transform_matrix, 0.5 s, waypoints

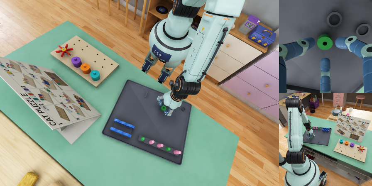R 376 223 46, 1 1 -100, -9 100 1, 39, tips 0 -28 147, 23 14 147, -23 13 146. Base. Camera 697 154 688, -41 -13 -90, -57 81 14
matrix: -0.996 -0.087 0.006 0.376 -0.087 0.996 0.010 0.223 -0.007 0.010 -1.000 0.046; gripper: 0.039; thumb: 0.000 -0.028 0.147; index: 0.023 0.014 0.147; middle: -0.023 0.013 0.146
base: 0.000 0.000 0.000

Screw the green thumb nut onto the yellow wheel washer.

matrix: -0.995 -0.096 0.003 0.376 -0.096 0.995 0.002 0.222 -0.003 0.002 -1.000 0.022; gripper: 0.032; thumb: 0.000 -0.024 0.146; index: 0.020 0.012 0.146; middle: -0.020 0.011 0.145
